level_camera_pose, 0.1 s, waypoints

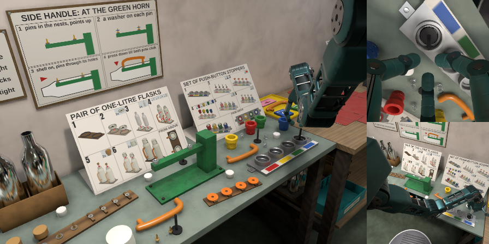R 449 546 1059, 0 100 1, -59 1 -81, 24, tips 0 -21 152, 17 10 152, -17 10 152. Base. Camera 1391, -2 44 90, 100 5 0
R612636515500600501441501419024t500500500i500500500m500500500 B500500500

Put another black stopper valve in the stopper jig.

R595635518500600500442500418029t500498500i503502500m498501500
